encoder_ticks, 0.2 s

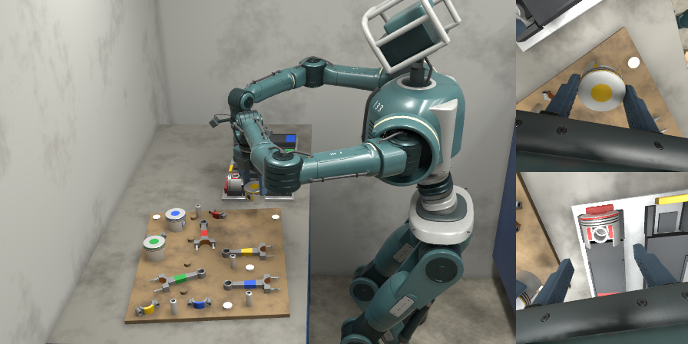R joints 92 12 -92 71 94 -85 44, 530 -9 104, 2 7 -100, 26 -96 -7, 80. L joints 94 38 -93 102 96 -86 -58, 453 129 111, -2 -7 -100, -85 53 -2, 57. Torso joints 390. Base. Camera 16 1644 1025, 24 -84 -48, -97 -25 -4
3096,2181,1001,2859,3115,1080,2550,80,3118,2479,993,3207,3137,1070,1386,57,390,0,0,2048

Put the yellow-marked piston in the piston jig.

3092,2285,1049,3011,3124,1128,2431,80,3121,2495,1003,3210,3182,1106,1634,47,391,0,0,2048
